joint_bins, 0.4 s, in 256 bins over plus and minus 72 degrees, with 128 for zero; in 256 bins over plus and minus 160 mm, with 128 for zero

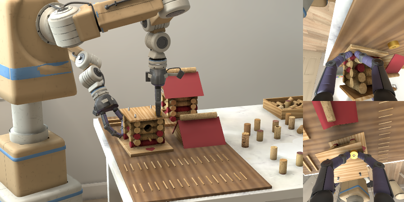R joints 109 30 -120 111 -65 7 -64, 365 -236 140, 0 0 -100, -60 -80 0, 15, tips 0 -15 145, 0 17 146. L joints 62 8 -100 94 -32 -25 -18, 299 -103 36, 10 -64 -76, 99 15 1, 4, tips 0 10 146, 0 -10 147. Torso joints 495. Base. Camera -611 -1517 658, 57 77 -29, 80 -60 -1

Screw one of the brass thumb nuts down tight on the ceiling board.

125 128 132 127 124 127 163 0 128 128 128 128 128 128 128 128 128 128 128 128 128 17 128 128 128 128 128 128 128 128 128 128
